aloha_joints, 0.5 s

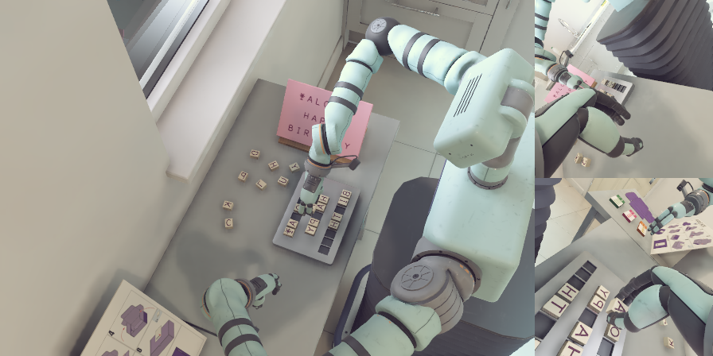R joints 70 45 -86 114 76 -44 18, 359 -6 76, 0 0 -100, 14 99 -1, 17, tips 13 23 105, 17 52 105, 3 53 105. L joints 60 81 -75 109 143 -69 -67, 365 263 117, 0 0 -100, 34 94 0, 32, tips 13 -17 104, 18 -61 105, 3 -62 105. Torso joints 287. Base. Camera 134 608 1403, 24 -43 -87, -92 -39 -6
[1.052, 1.410, -1.312, 1.895, 2.490, -1.204, -1.177, 0.39, 0.013, -0.017, 0.104, 0.018, -0.061, 0.105, 0.003, -0.062, 0.105, 1.223, 0.790, -1.500, 1.997, 1.323, -0.773, 0.317, 0.21, 0.013, 0.023, 0.105, 0.017, 0.052, 0.105, 0.003, 0.053, 0.105, 0.287, 0.000, 0.000, 0.000]

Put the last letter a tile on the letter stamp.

[1.052, 1.409, -1.312, 1.894, 2.490, -1.204, -1.177, 0.40, 0.013, -0.017, 0.104, 0.018, -0.061, 0.105, 0.003, -0.062, 0.105, 1.158, 0.610, -1.535, 2.020, 1.150, -0.855, 0.436, 0.03, 0.013, 0.028, 0.104, 0.018, 0.048, 0.105, 0.003, 0.051, 0.105, 0.287, 0.000, 0.000, 0.000]
